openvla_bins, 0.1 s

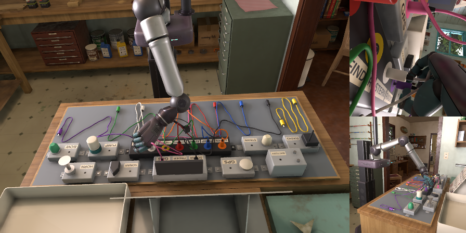R -152 109 987, -77 37 52, -19 65 -74, 3, tips 17 33 107, 19 57 110, 7 45 63, -10 43 56, -22 42 51. Base. Camera 1708, -6 -73 -68

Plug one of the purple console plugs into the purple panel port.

128 128 129 128 128 128 0 128 128 128 128 128 128 128 128 128 128 128 128 128 128 128 128 128 128
